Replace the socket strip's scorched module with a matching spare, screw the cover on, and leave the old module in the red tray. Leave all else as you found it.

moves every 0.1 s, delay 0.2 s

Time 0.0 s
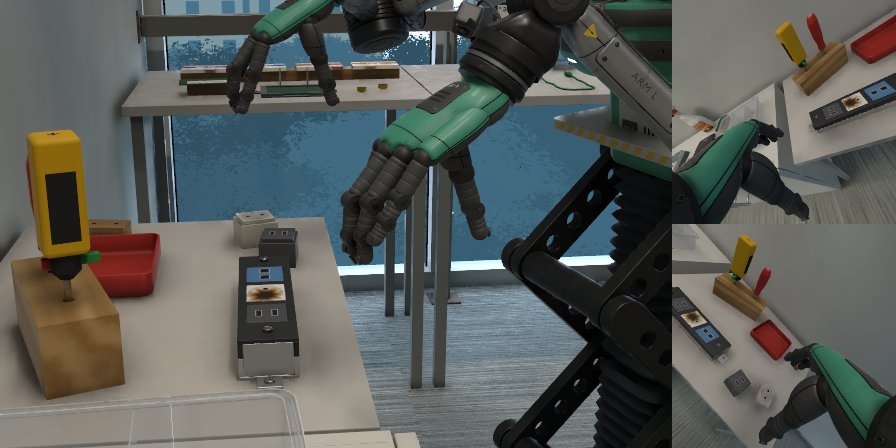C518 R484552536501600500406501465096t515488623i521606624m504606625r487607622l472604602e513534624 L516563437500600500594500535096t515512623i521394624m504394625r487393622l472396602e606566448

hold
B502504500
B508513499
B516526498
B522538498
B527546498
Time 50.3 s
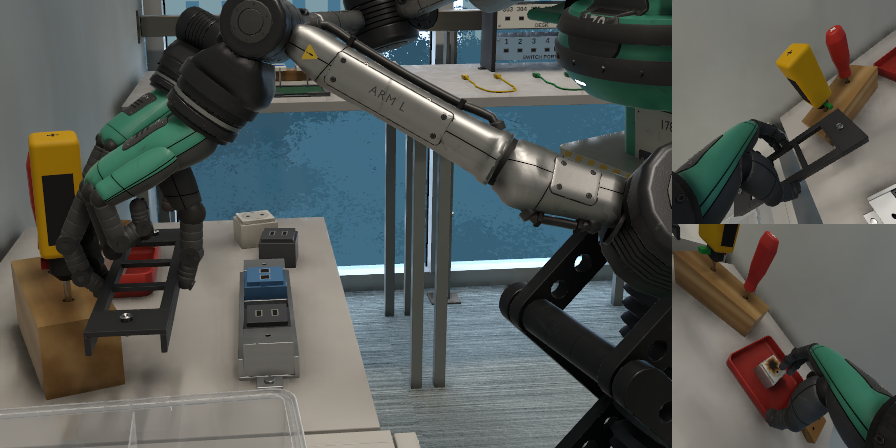C518 R442580519499600500419500441060t515509625i524584625m506584626r490540566l479539560e518529600 L460566423500600500600500510051t516486625i524420625m507420625r490457556l478458551e560551406

R527501521500467499500
R526501521500467499500
R526501521500467499500
R527501521500467499500 Lt500479497
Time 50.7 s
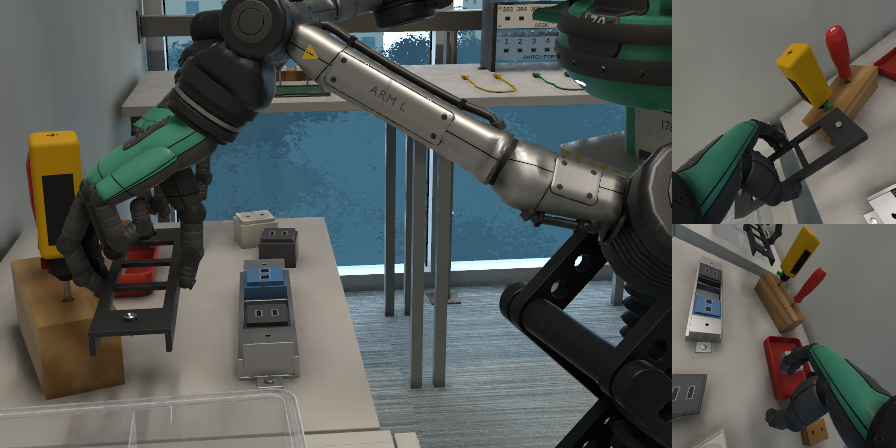C518 R454580528499600500457500410060t515509625i524584625m506584626r490540566l479539560e524522607 L460567423500600500600500510051t516486625i524420625m507421625r490457556l478458551e560551406

R527501521500467499500
R526502520500468499500
R524502518501471499500i500501500m500501500
R518501514501478499500
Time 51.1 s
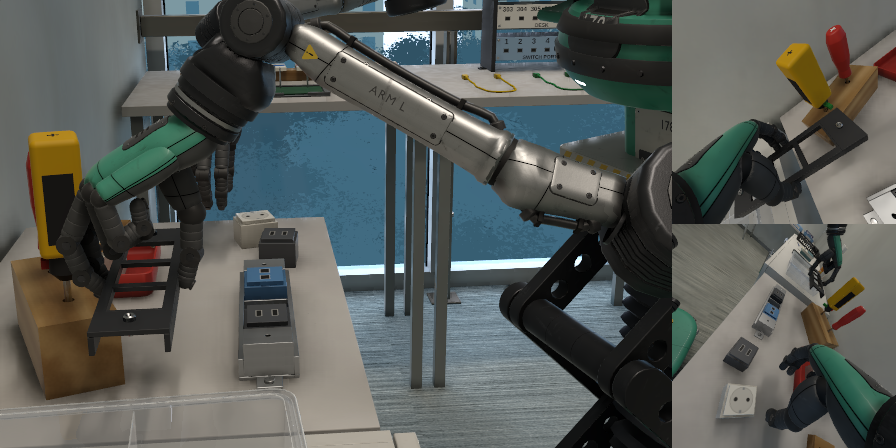C518 R465580537499600500504500400060t515509624i524584625m506584626r490540566l479539560e527519610 L460567423500600500600500510051t516486625i524420625m507421625r490457556l478458551e560551406

R512501509500485499500
R506501504
R502500501500498500500
hold
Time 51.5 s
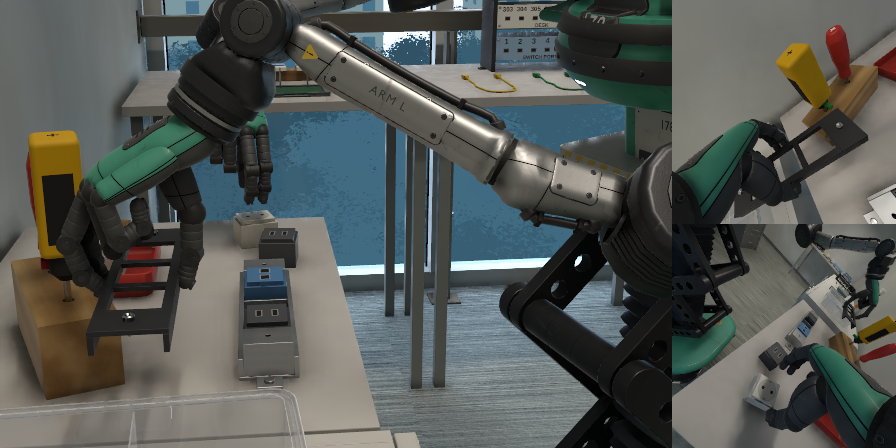C518 R472580542500600500533500406061t515509625i524585625m506585625r490540566l479539560e528519610 L460567423500600500600500510051t516486625i524420625m507421625r490457556l478458551e560551406

hold
R501504500
R502508500501500499500
R502513499
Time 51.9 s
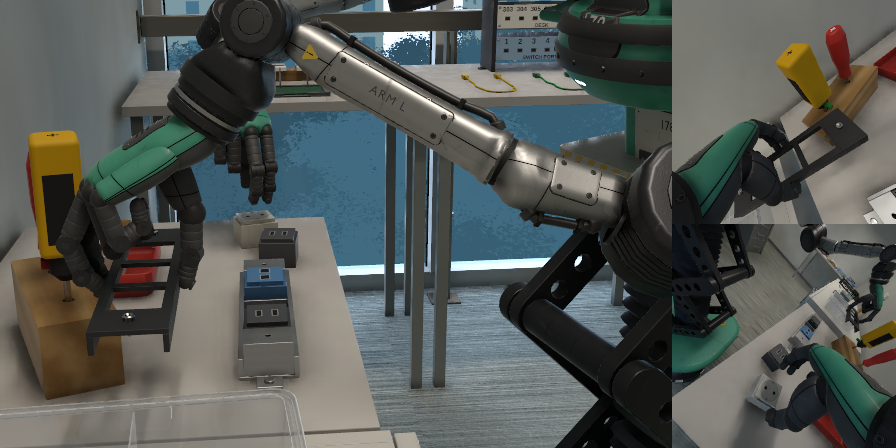C518 R472581542500600500534500406061t515509625i524585625m506585625r490540566l479539560e528519610 L460566423500600500600500510051t516486625i524420625m507421625r490457556l478458551e560551406

R502517499
R502518500
R502515500e499502499
R501511500e498500499
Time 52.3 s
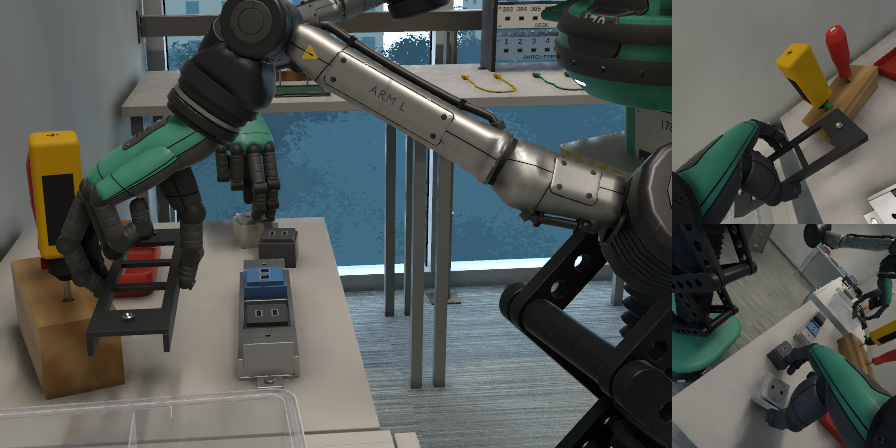C518 R473588542500600500534500406061t515509624i524585625m506585625r490540566l479539560e528521610 L460567423500600500600500510051t516486625i524420625m507421625r490457556l478458551e560551406

R500506500
R500503500
hold
hold
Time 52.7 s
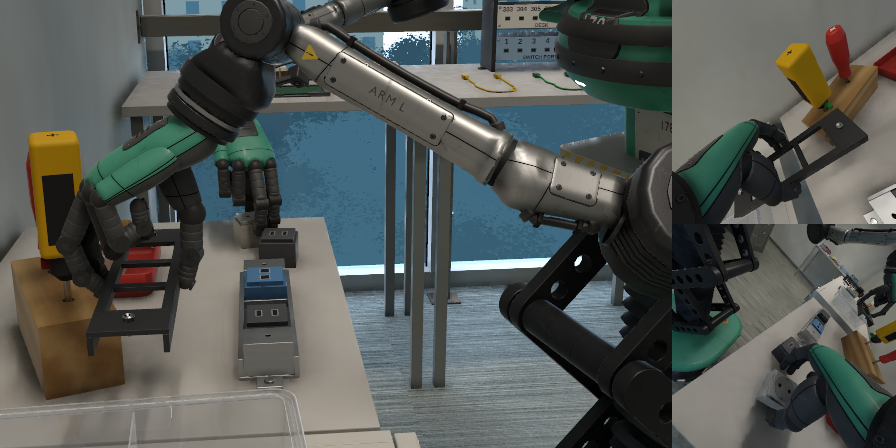C518 R473591542500600500533500406061t515509624i524585625m506585625r490540566l479539560e527522609 L460566423500600500600500510051t516486625i524420625m507421625r490457556l478458551e560551406

Rt500503500i500497500m500497500
Rt500505500i500495500m500495500
Rm500495500
Rt500504500i500495500m500495500 Lt500479496
Rt500504500i500495500m500495500
Rt500504500i500495500m500495500
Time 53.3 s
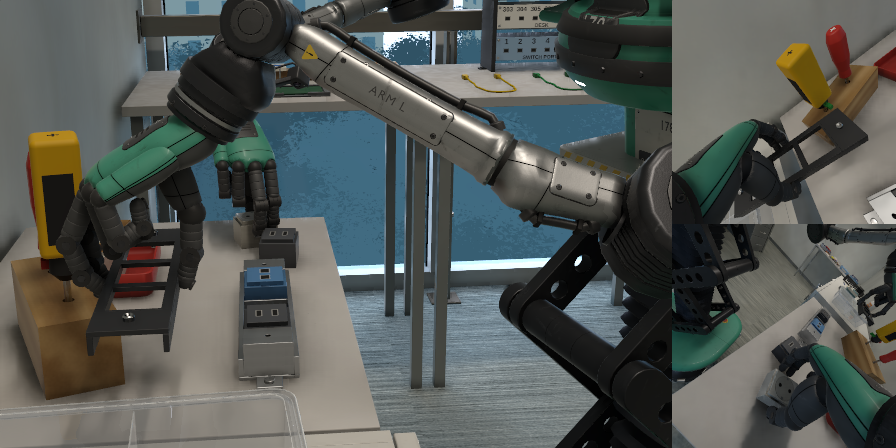C518 R473591542500600500533500406052t515513625i524580625m506580626r490540566l479539560e527522609 L460567423500600500600500510051t516486625i524420625m507421625r490457556l478458551e560551406

Rt500504500i500495500m500495500
Rt500504500i500495500m501495500
Rt500501500i500499500m500499500
Rt500507499i500498500m500497499r500500499l500500499
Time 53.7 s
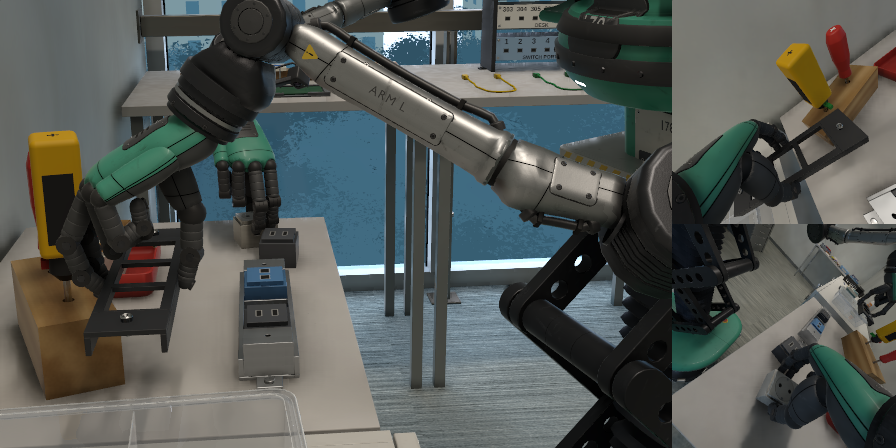C518 R473591542500600500533500406042t515516625i524574626m506574626r490540566l479539560e527522609 L460567423500600500600500510051t515486624i524420625m507420625r490457556l478458551e560551406

Rt501515498i499495499m500495498r500500497l500500497
Rt501518496i499492498m500492497l501500497
Rr500500497
Rt501518496i499490498m500490497r500500497l501501498
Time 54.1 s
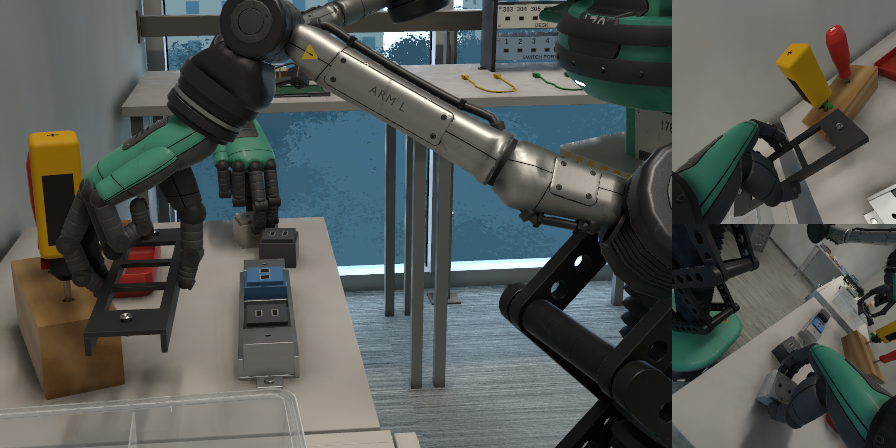C518 R473591542500600500533500406040t515518624i524574625m506574625r490540564l479539557e527522609 L460567423500600500600500510051t515486624i524420625m507420625r490457556l478458551e560551406

Rr500500497l501500498
Rr500500497l500500498
Rr500500497l500500498
R500498500
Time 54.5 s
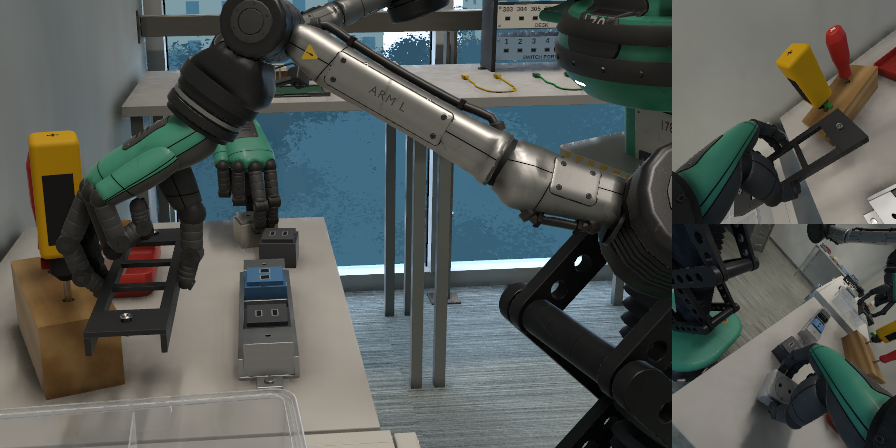C518 R473591542500600500533500406040t515519624i524573625m507573625r490540560l479540555e527522609 L460567423500600500600500510051t515486624i524420625m507420625r490457556l478458551e560551406

R500493500r500501498l500501498
R501486500
R501474498
R501464494500502500500r499501499l500501499
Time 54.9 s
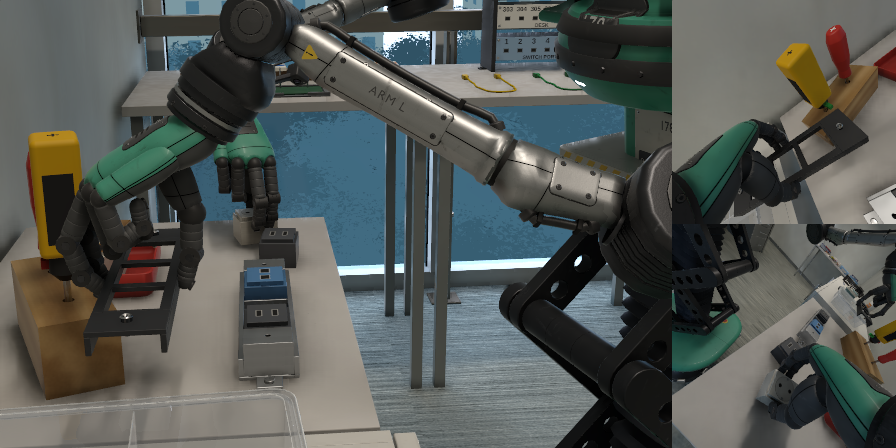C518 R473588542501600500533500406040t515519624i524573625m507573625r491541558l479541552e527520610 L460567423500600500600500510051t515486624i524420625m507420625r490457556l478458551e560551406

R501463485500512500500
R502467474499522500500
R503477466499528500500r500501499
R504487461500530500500
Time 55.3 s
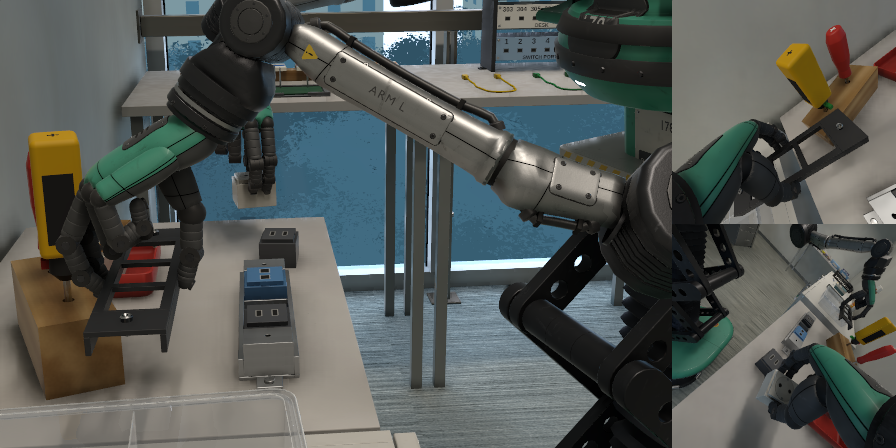C518 R474574536500600501517501401040t515519624i524573625m507573625r490542557l478542551e529515612 L460567423500600500600500510051t515486624i524420625m507420625r490457556l478458551e560551406

R505493459500531500500
R505495457499531500500
R505496455499531500500
R505497454499532501500
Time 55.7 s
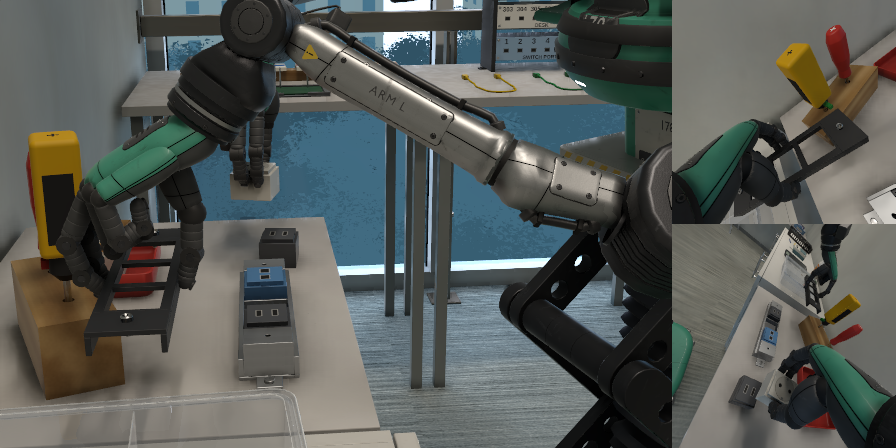C518 R476570516501600501466502406040t515519624i524573625m507573625r490542556l478542551e527517611 L460567423500600500600500510051t515486624i524420625m507420625r490457556l478458551e560551406

R505496453499532501500
R505496453499532500500
R504497455499532500500
R504499457500532500500e472531444
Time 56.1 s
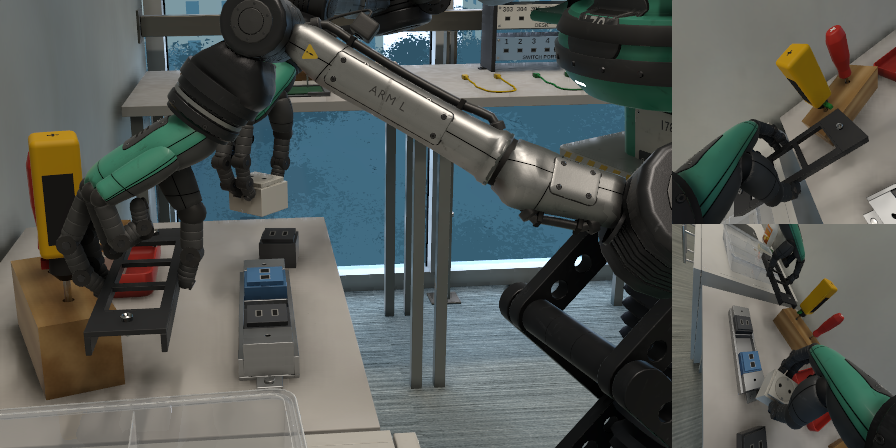C518 R478569499501600501431501428040t515519624i524573625m507573625r490542556l478542551e517530598 L460566423500600500600500510051t515486624i524420625m507420625r490457556l478458551e560551406

R505502457500532500500e474527437
R505505458500531500500
R505513462501528500500
R504518469501524500500
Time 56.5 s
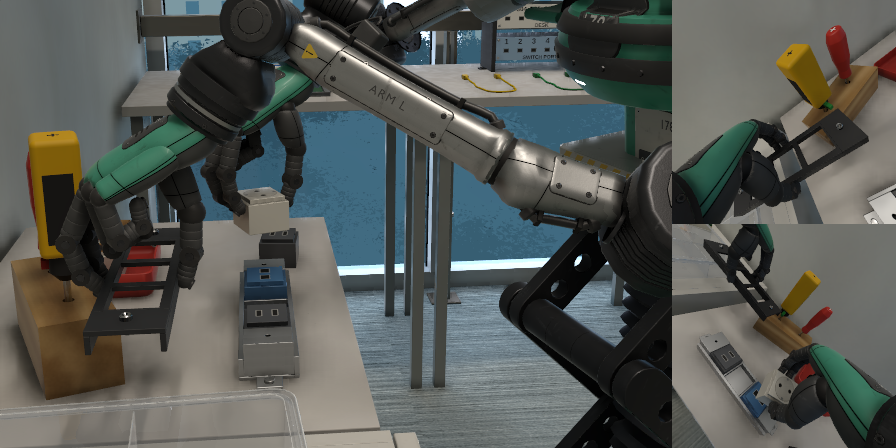C518 R480569480501600499406501467040t515519624i524573625m507573625r490542556l478542551e507543572 L460567423500600500600500510051t515486624i524420625m507420625r490457556l478458551e560551406

R504520481500515501500
R503516493500506501500
R501509500 Lt502479497m499511498
hold
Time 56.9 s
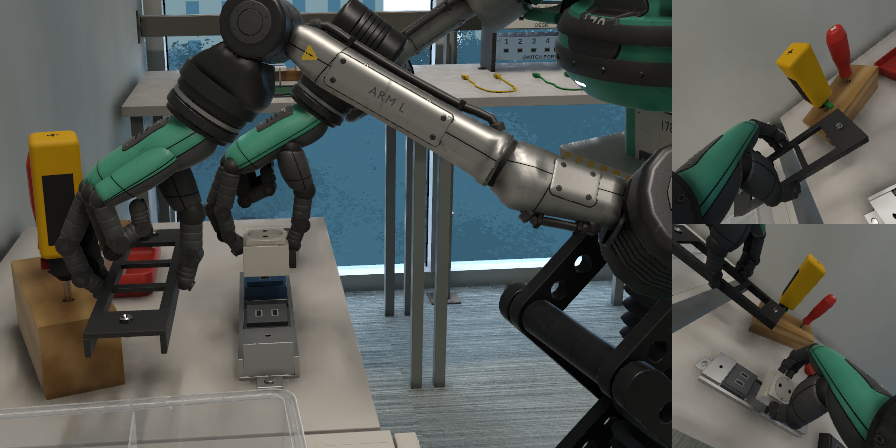C518 R481577471500600500400500491040t515519624i524573625m507573625r490542556l478542551e507548557 L460567423500600500600500510051t515486624i524420625m507420625r490457556l478458551e560551406

hold
hold
hold
hold
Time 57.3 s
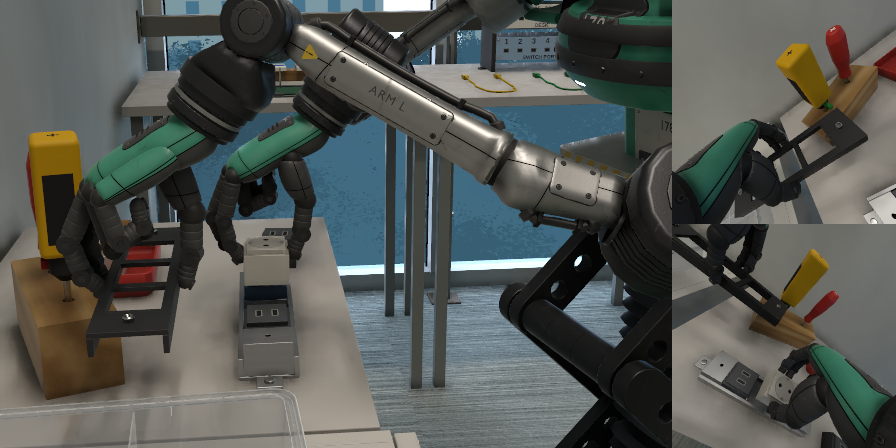C518 R481577471500600500400500490040t515519624i524573625m507573625r490542556l478542551e507549558 L460567423500600500600500510051t515486625i524420625m506421626r490457556l478458551e560551406

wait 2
R499504499501500499500
R499509498
R499511498
R500511500
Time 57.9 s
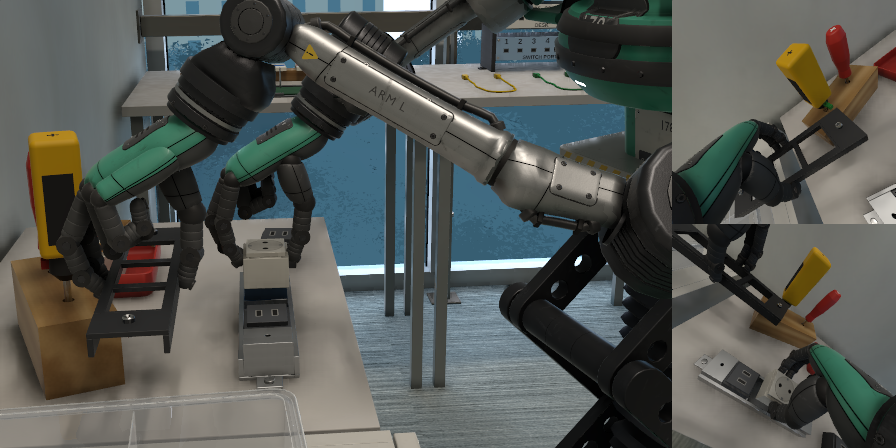C518 R481579471501600501400501490040t515519624i524573625m507573625r490542556l478542551e507549557 L460567423500600500600500510051t515486625i524420625m506421626r490457556l478458551e560551406

R500512500
R500511500
R500506500
R501502500
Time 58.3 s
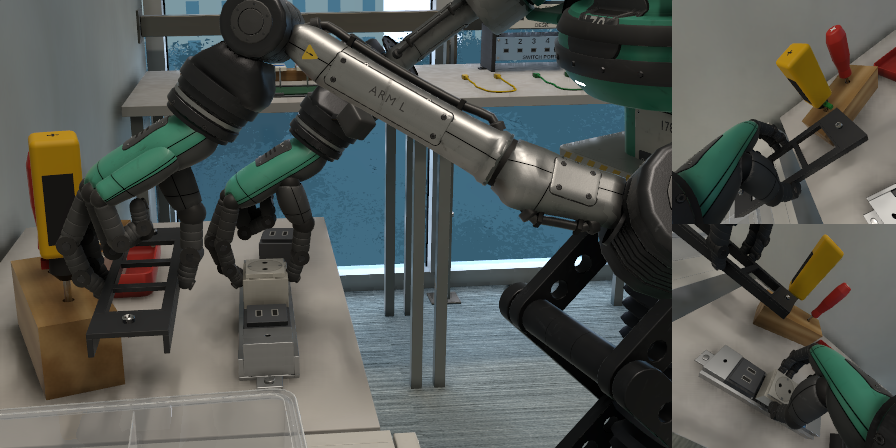C518 R481585471501600501400501491040t515519624i524573625m507573625r490542556l478542551e509551557 L460567423500600500600500510051t515486625i524420625m506421626r490457556l478458551e560551406

hold
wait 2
R500500500t502518497i500491499m499490498r500501499
R500501500
R501502500
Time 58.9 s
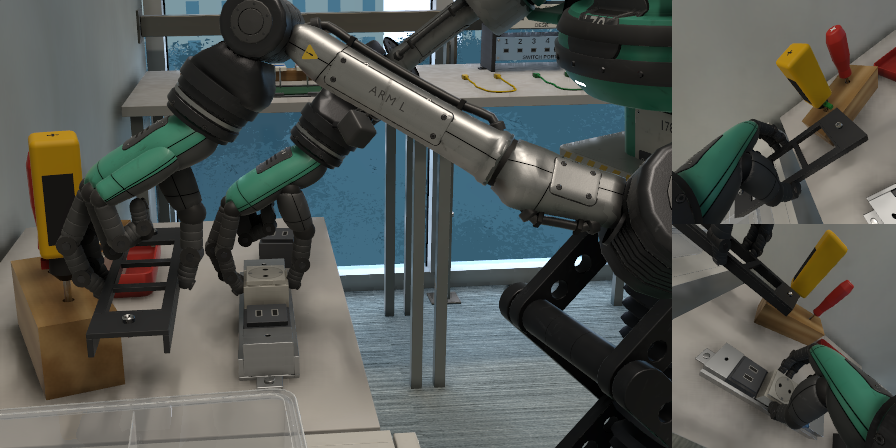C518 R481585471501600501400501491040t516518624i524573625m506573625r490543556l478542551e509551558 L460567423500600500600500510051t515486625i524420625m506421626r490457556l478458551e560551406

R501502500 Lt500479497
R500501500
R499501500
hold
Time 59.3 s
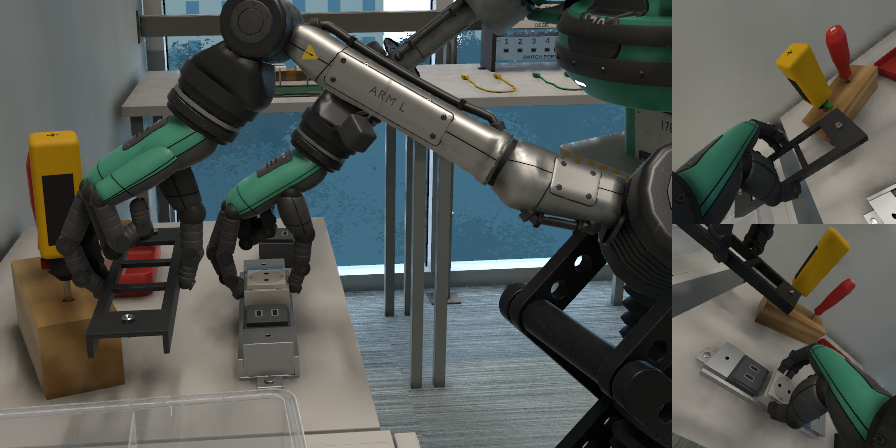C518 R481586471501600501400501491040t516518624i524573626m506573626r490543556l478542551e509551558 L460567423500600500600500510051t515486625i524420625m506420626r490457556l478458551e560551406

R500501500
R501501500
R502501500
R501501500
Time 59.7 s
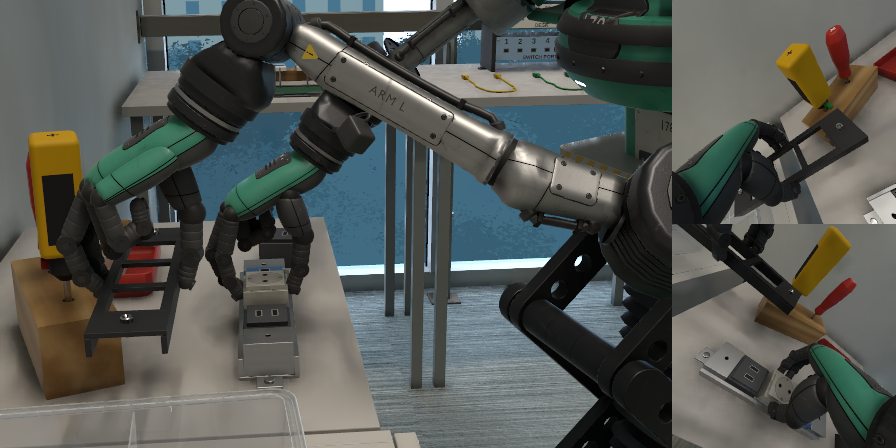C518 R481587471501600501400501491040t516518624i524573626m506573626r490543556l478542551e509551558 L460566423500600500600500510051t515486625i524420625m506420626r490457556l478458551e560551406

R500502500
R500505500e499498501
R500507500
R500507501
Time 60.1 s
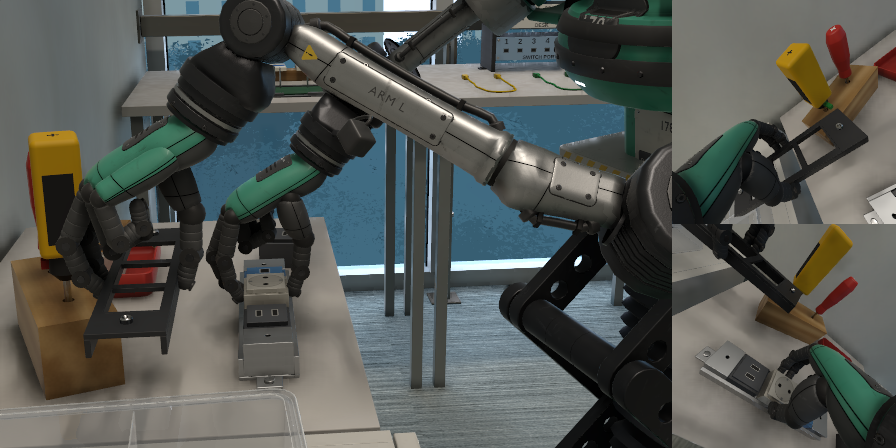C518 R481588471501600501400501490040t516518624i524573626m506573626r490543556l478542551e509551558 L460567423500600500600500510051t515486625i524420625m506420626r490457556l478458551e560551406

R501506501
hold
hold
hold
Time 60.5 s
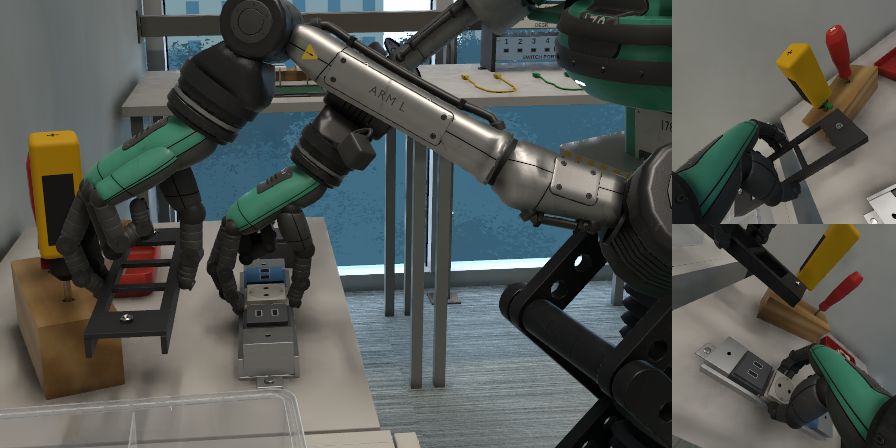C518 R481591471501600501400501490041t516518625i524573626m506573626r490543556l478542551e510552558 L460567423500600500600500510051t515486625i524420625m506420626r490457556l478458551e560551406

R500500500t501509499i499495499m500495499
Rt500499500i500499500m500499500
Ri500501500m500501500
Rt500499500i500502500m500502500
Rt500499500i500503500m500502500
Rt500498500i500503500m500503500
Rt500493500i500508500m500510500r500498504l500498502
Rt500491500i500510500m500514499l501497503
Rt500494500m500508500r500498507l501498505
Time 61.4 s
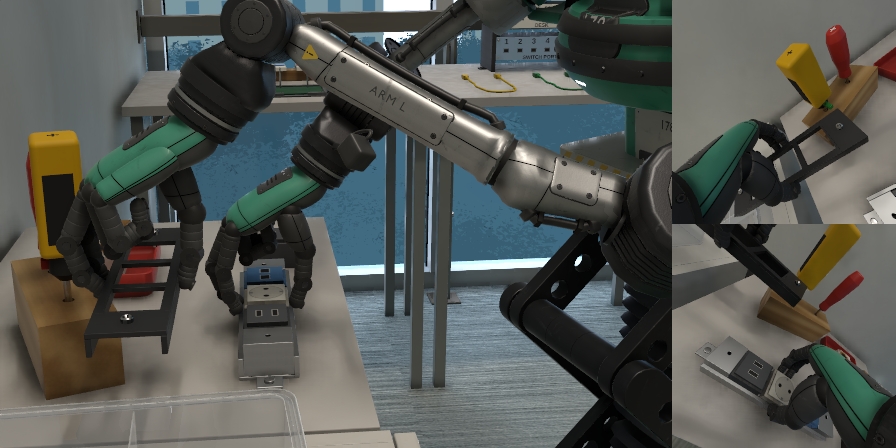C518 R481591471501600501400501491054t515512625i524581626m506582626r490542558l478540552e510552558 L460567423500600500600500510051t515486625i524420625m506420626r490457556l478458551e560551406

Rm500502500
Rm500499500r500500504l500500503
Rr500500502
Ri499500500r500500502l500500502 Lt502479496
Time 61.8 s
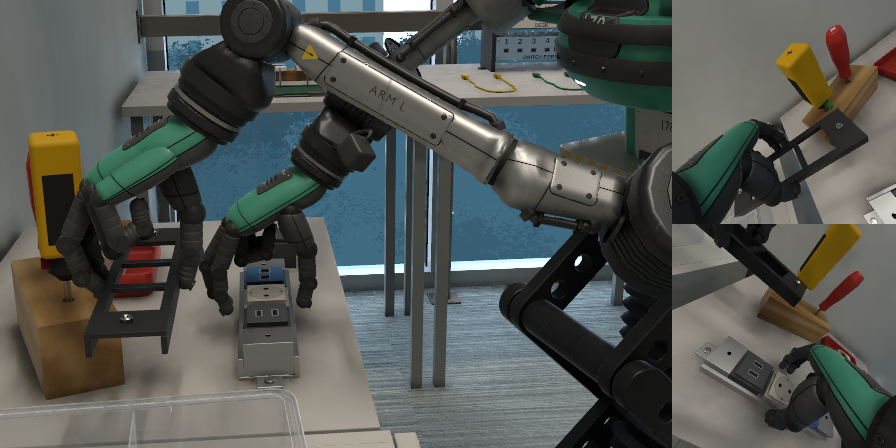C518 R481591471501600501400501491064t515507625i524586626m506586626r490541564l479539557e510552558 L460567423500600500600500510051t515486625i524420625m506420626r490457556l478458551e560551406

Rr500500502
Rl500500502
hold
hold
R500493500
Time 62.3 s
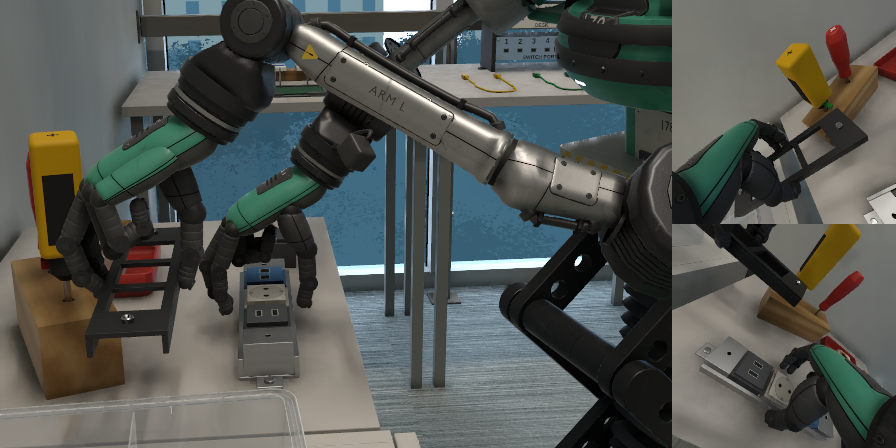C518 R481591471501600501400501491064t515507625i523586626m506586625r490541566l478539560e510552558 L460567423500600500600500510051t515486624i524420625m506420626r490457556l478458551e560551406

R500484500
R500473502
R498464506500499500500
R492461517500497500500
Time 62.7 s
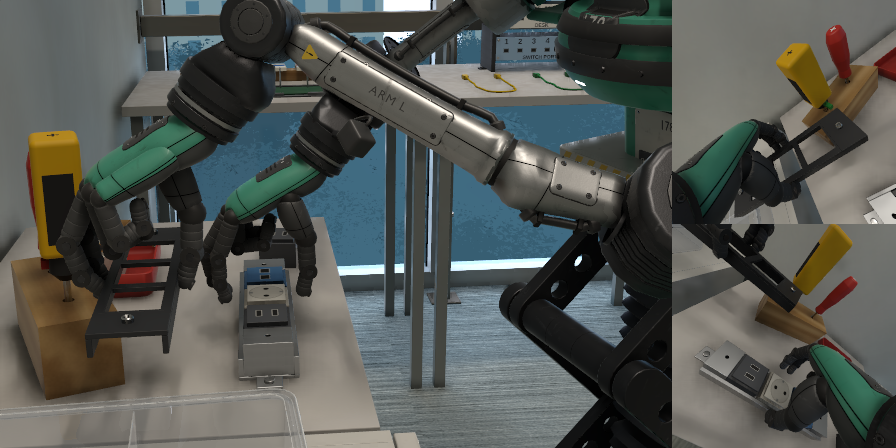C518 R481584471501600500400501491064t515507625i523586626m506586625r490541566l478539560e508550558 L460567423500600500600500510051t515486624i524420625m506420626r490457556l478458551e560551406

R487462527500496500500e492481525
R483463532500495500500
R478462532500495500500
R473462528500495500500
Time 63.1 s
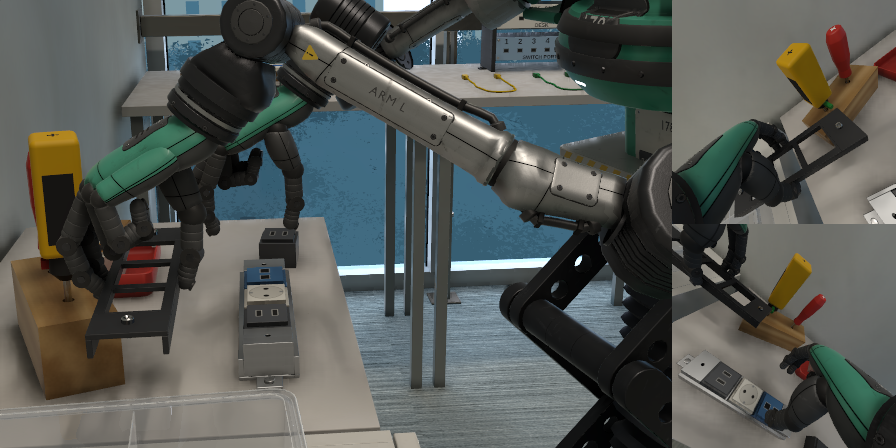C518 R476568481500600500401500485064t515507625i523586626m506586625r490541566l478539560e505543567 L460567423500600500600500510051t515486624i524420625m506420626r490457556l478458551e560551406

R470463523500495500500 L501499501
R467465518500495500500 L503499505
R467468514500495500500 L506499512
R474475510 L510499522
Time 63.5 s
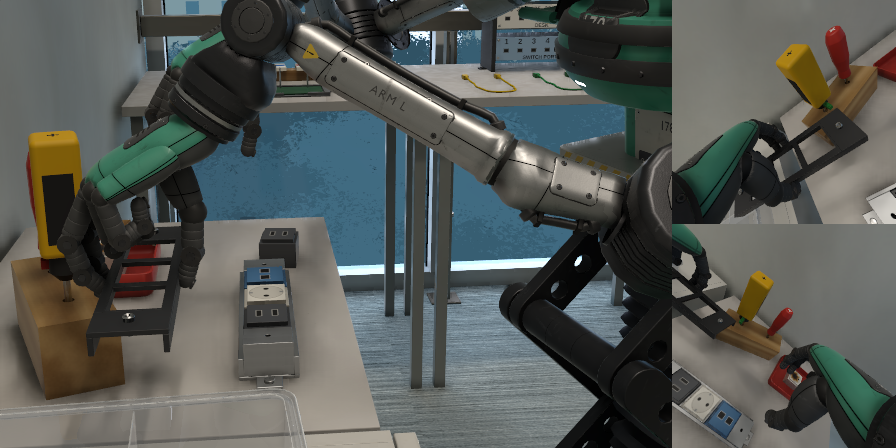C518 R461550492500600500403500476064t515507625i523586626m506586625r490541566l478539560e504535575 L461566425500600500599500510051t515486624i524420625m506420626r490457556l478458551e560551406

R483484506500498501500 L514498532
R493492503 L517498538
R498497501 L519500540
L519505539
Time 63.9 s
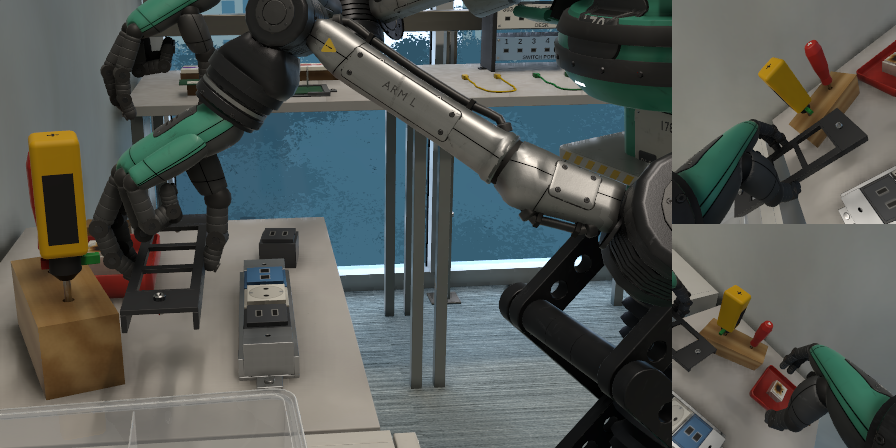C518 R454544494500600500404500473064t515507625i523586626m506586625r490541566l478539560e502531575 L466566437500600500600500510051t515486624i524420625m506420626r490457556l478458551e561554409

L518509539500500500500
L517513537
L517516536
L517518536e505509512
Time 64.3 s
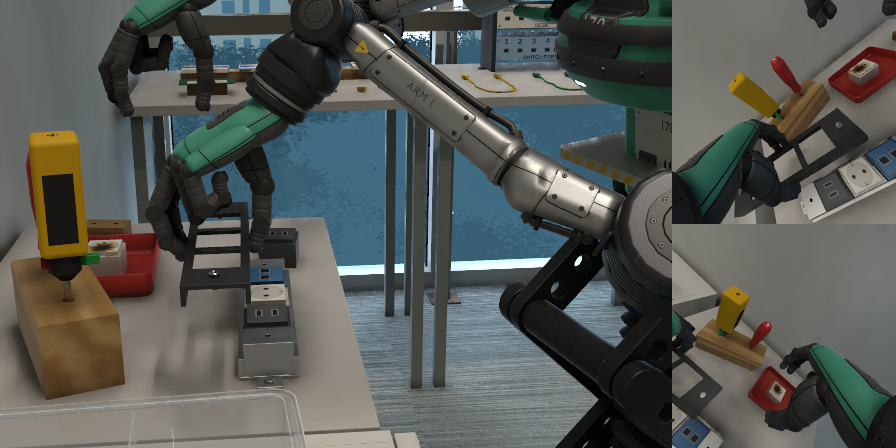C518 R454544494500600500404500473064t515507625i523586626m506586625r490541566l478539560e502531575 L473570454500600500599500510051t515486624i524420625m506420626r490457556l478458551e562559415

L516519535e505508511
L512521527
L508522518
L505517509
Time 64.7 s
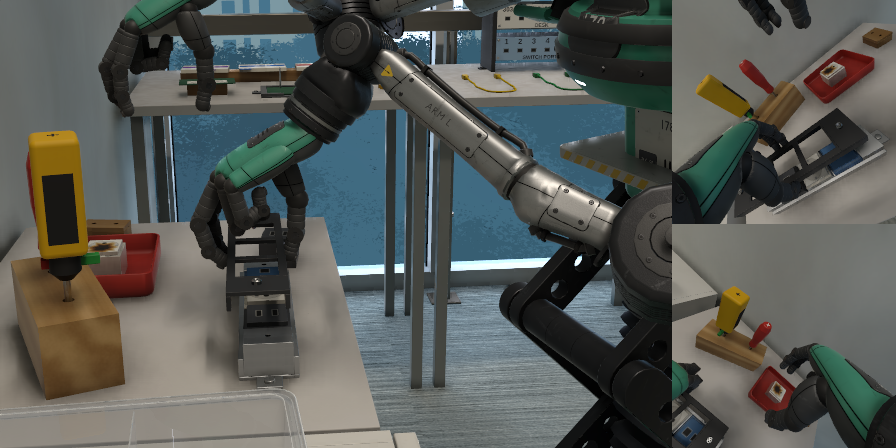C518 R454544494500600500404500473064t515507625i523586626m506586625r490541566l478539560e502531575 L479579468500600500599500510051t515486624i524420625m506420626r490457556l478458551e565563420

L502511502
L500506499
L500502500
hold
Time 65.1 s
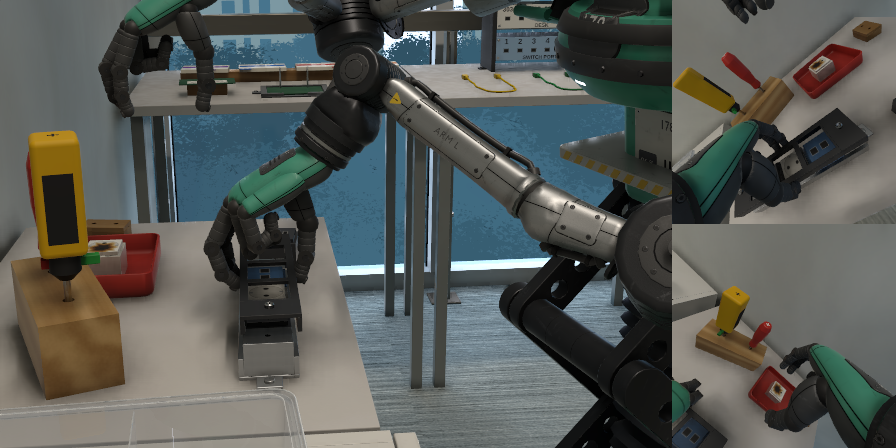C518 R454544494500600500404500473064t515507625i523586626m506586625r490541566l478539560e502531575 L480585470500600500599500510051t515486624i524420625m506420626r490457556l478458551e567565421

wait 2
Rt500499500i500501500
Rt499495500i500506500m500503500r500500503l501500501
Rt500488500i499510500m499510500r499501525l502497513
Rt500484499i498515499m498516500r497526550l499509537 Lt500480497m500511497
Rt500486498i498513498m498516500r496555550l493541546
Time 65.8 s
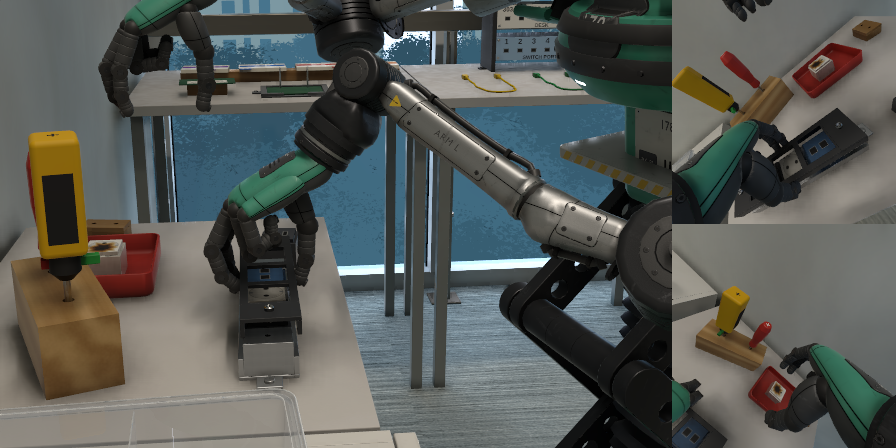C518 R454544494500600500404500473070t515504625i523590626m506588626r490540569l479538561e502531575 L480585471500600500600500510051t515486624i524420625m506420626r490457556l478458551e567565421

Rr499558527l492565527
Rr500540505l492552505
Rr501518498l500523495
Rr500508499l501509496
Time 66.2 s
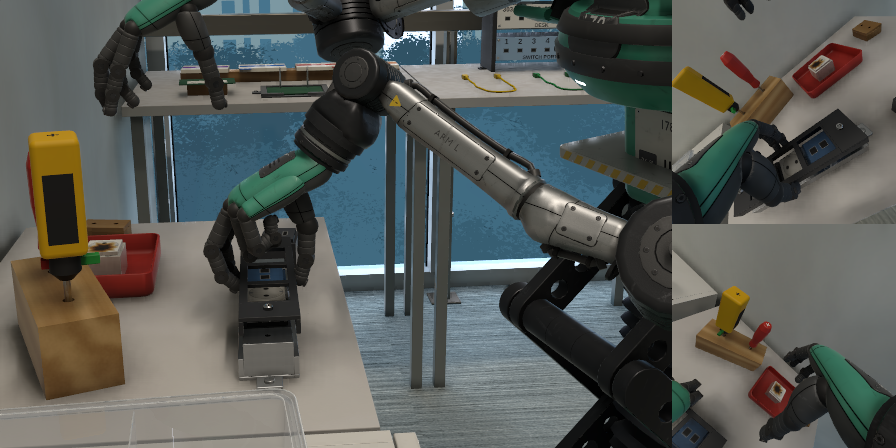C518 R454544494500600500404500473096t515489623i521605624m504606626r487595623l472589609e502531575 L480585471500600500600500510051t515486624i524421625m506421625r490457556l478458551e567565421

Rr500503499
Rt500503501i500497501m500497499r500498500l500501499
L500500500
Rt500506501i500495501m500499500r500499500l500498501 L499501500
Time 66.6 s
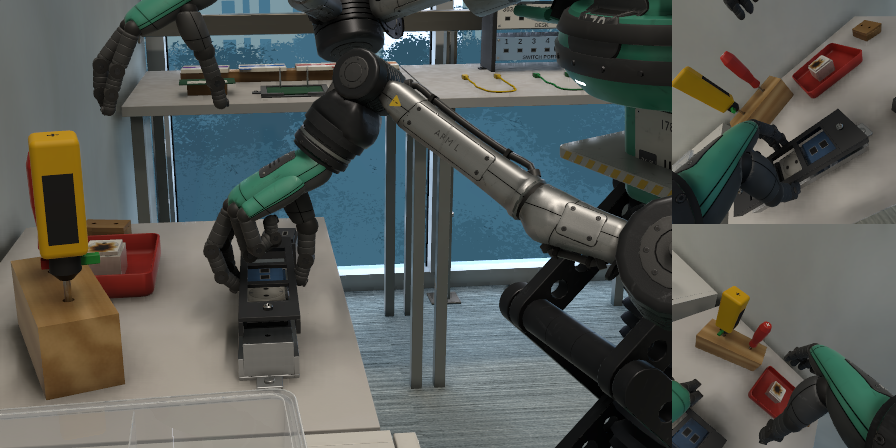C518 R454544494500600500404500473096t515488623i521605624m504606626r488606622l473602603e502531575 L480585471500600500600500510051t515486624i524421625m506421625r490457556l478458551e567565421

Rt500504501m500496501r500496500 L499502500
Rt500506502i500496501m500497501r500493500l499499501 L500502500
Rt500502500i500498500m500499500r500500499 L500502500
Rt500504500i500495500m500496500r500497500l500499501 L500502500t502479497
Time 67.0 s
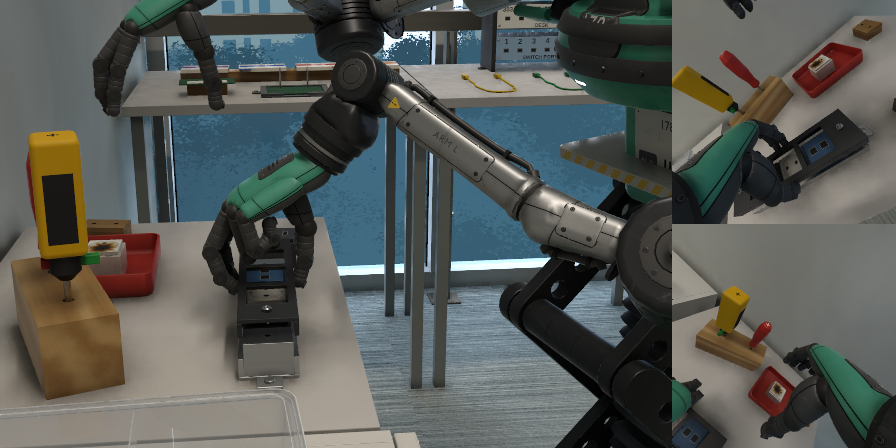C518 R454544494500600500404500473092t515494624i521600625m504602626r488602622l473598606e502531575 L480585470500600500600500510051t515486624i524421625m506421625r490457556l478458551e567565421

Rt500502499r500495500l500498501 L501503500
Rt500503500i500495500m500495500r500495500l500496502 L501503500
Rt500504500i500495500m500496500r500495500l500497501 L500502500
Rt500504500m500496500r500495500
